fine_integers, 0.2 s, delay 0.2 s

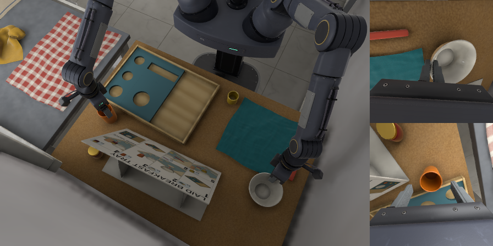R 615 -313 896, 0 0 -100, -44 -90 0, 87. L 614 365 827, 29 -8 -95, 92 -26 30, 6. Base. Camera 879 165 1792, -33 -17 -93, -38 92 -3
61488,-31335,89639,-30608,7069,6,8700,61423,36505,82709,23027,17479,2681,597,0,0,0

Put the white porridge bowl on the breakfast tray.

61488,-31318,89643,-30608,7069,5,8700,61452,36508,83043,23030,17476,2679,40,2,-2,0
